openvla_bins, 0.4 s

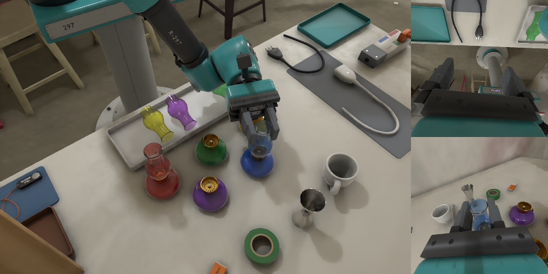R 107 -9 597, 21 85 -49, -98 19 -9, 32. L 174 -373 702, 3 58 82, -89 39 -24, 94. Camera 599, -3 -58 -82

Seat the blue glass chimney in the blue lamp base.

128 128 128 128 128 128 118 128 128 128 128 128 128 255
